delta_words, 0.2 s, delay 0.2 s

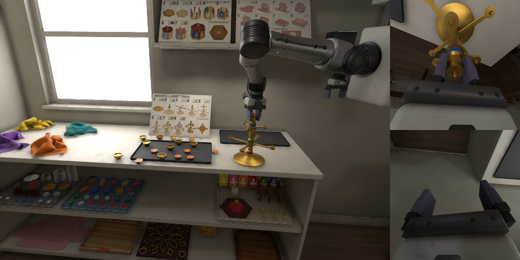R 869 263 1354, 0 100 0, -98 0 -19, 94. L 304 327 1077, 0 100 0, 98 0 17, 32. Base. Camera 570, 0 35 94, 100 -1 0

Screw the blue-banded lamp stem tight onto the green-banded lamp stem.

R right 0 L right 0 cw 11 close 9 B500500500
